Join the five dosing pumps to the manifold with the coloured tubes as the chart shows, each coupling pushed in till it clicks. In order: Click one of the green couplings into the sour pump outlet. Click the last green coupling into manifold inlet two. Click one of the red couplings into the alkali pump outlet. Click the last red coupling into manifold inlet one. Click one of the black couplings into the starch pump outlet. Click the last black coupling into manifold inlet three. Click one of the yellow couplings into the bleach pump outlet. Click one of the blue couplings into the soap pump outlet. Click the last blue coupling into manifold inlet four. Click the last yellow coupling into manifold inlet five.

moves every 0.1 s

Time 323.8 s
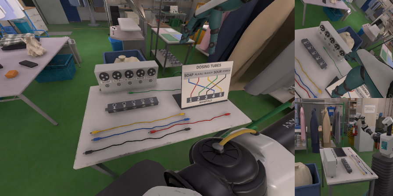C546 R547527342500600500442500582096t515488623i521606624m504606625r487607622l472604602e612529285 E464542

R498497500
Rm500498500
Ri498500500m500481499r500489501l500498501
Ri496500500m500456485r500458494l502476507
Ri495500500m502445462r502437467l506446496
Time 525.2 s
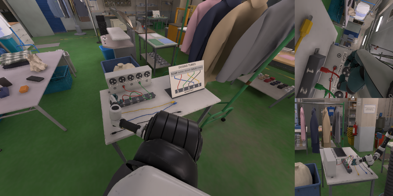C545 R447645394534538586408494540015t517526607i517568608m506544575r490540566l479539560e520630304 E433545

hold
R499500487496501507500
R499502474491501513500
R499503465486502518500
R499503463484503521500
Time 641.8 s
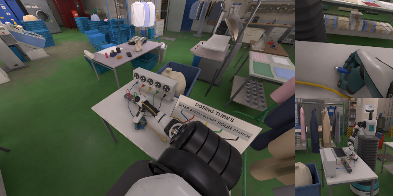C544 R495675346529589465417505444004t517531605i519558606m507544573r490540565l479539559e541621313 E451544

Rt503524487i504483487
R500497499t503523488i504482489m500500497r500500497l501500497
R500493498m500500497r500500497
R500487498t503520489i504483490m500500497r500500497l501501498
R500482499t502516491i503486491m500500497r500500497l500500498
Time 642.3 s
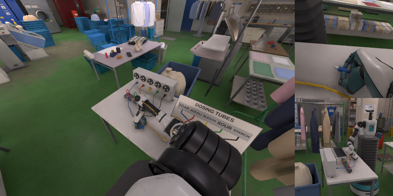C544 R495671346529589466417506444001t517535606i518558607m507544568r490540561l479540555e542620313 E451544

R500477499t501511494i502489494m500500497r500500497l500500498
R500473499t502509495i502491495m500500497l500500498
R500476499m500500497r500501497l500501498
R500487499m500500497l500501498
hold
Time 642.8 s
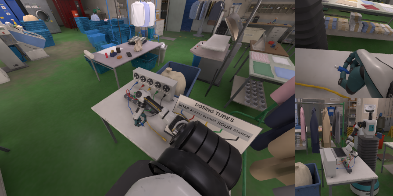C544 R495662346529589466417506444002t518534606i519558607m507544563r491541557l479541552e547617315 E451544

Rt500509495m500501499r499501499l500501499
hold
hold
R498505499501500501500r500502499
R496512499503501502500
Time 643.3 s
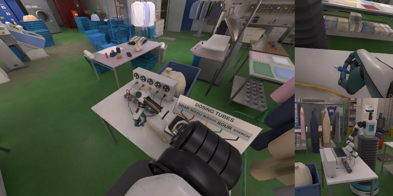C544 R494664346529590466417505444002t518534606i519558607m507545563r490542556l478542551e546617315 E451544

R496515499504501502500
R496515498503500502500
R498514498502500501500
R499513499
R500509499
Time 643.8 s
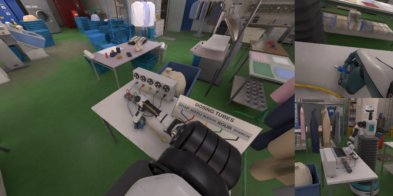C544 R493672346527591469417506445002t518534606i519558607m507545563r490543556l478542551e544620312 E451544

R499504499
R499501499
hold
hold
Rt500507497i501493496
Rt500502499i500498499
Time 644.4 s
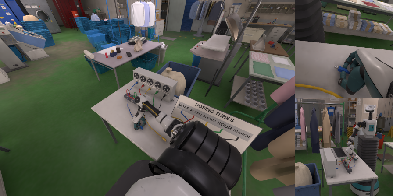C544 R493673346526591470417506445002t518534606i519558607m507545563r490543556l478542551e543621312 E451544

Rt500499500i500501500
Rt500496501i500503500
Rt500494501i500505500
Rt500492501i499508500m500499505r500498504l500500503
Rt500496500m500498507l500499503
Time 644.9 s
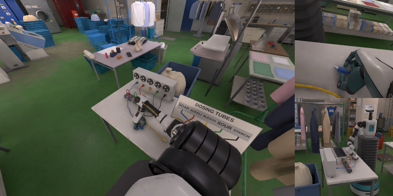C544 R493673346527591470417506445013t518527607i518565607m507544566r490542558l478541553e543621312 E451544

Rm500499508r500498507l501498506
Ri499501500m500500506l500499503
Rm500501504r500500504l500500503
R500498499r500500502l500500502
Rr500500502
R500498499m500500501r500500502
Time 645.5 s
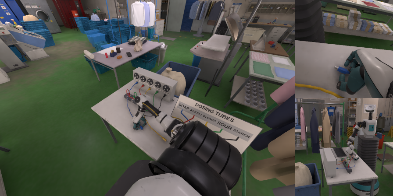C544 R493673346527591470417506445014t518526607i517567607m507544573r490540565l478540558e543621312 E451544

R500496499l500500501
R500494499
Rl501499501
hold
hold
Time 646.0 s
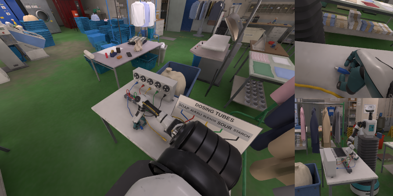C544 R493672346527591470417506445014t518526607i517567607m507544574r490540566l479539560e544620312 E451544

R500499499497500502500
R500501499493500504500
R501502499491499505500
R500502499492499505500
R500503498
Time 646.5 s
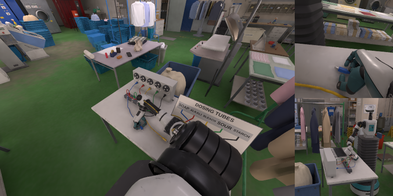C545 R493674345520589459417493444014t518526607i517567607m507544574r490540566l479539560e542619314 E451544

R500505498499500501500
hold
Rt499500500
Rt498499501
hold
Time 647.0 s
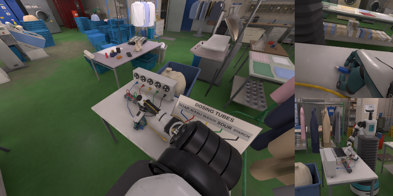C544 R493674345520589459417493444014t518527606i517567607m507544574r490540566l479539560e541619314 E451544

R500501498t499504501i501496500
hold
Ri500495501
R499501498i500495500
Rt499502500i500495500
